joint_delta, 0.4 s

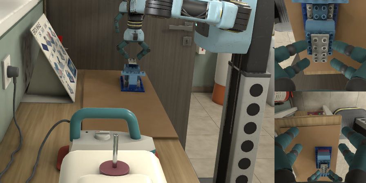R joints 114 73 -102 122 -79 95 52, 392 -282 197, 0 0 -100, -100 5 0, 76, tips 19 -46 131, 19 46 131, -19 46 131, -19 -45 131. L joints 98 9 -99 98 -84 81 85, 387 -48 112, 0 0 -100, 100 -5 0, 36, tips 19 26 110, 19 -26 111, -19 -26 110, -19 26 110. Torso joints 658. Base. Camera 583 1559 506, -13 -94 -31, -99 12 6

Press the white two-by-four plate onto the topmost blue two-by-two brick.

R500500500500500500500499t500500500i500500500m500500500r500500500 L557715531657544551442499t500500500i500500500m500500500r500500500 B500500500
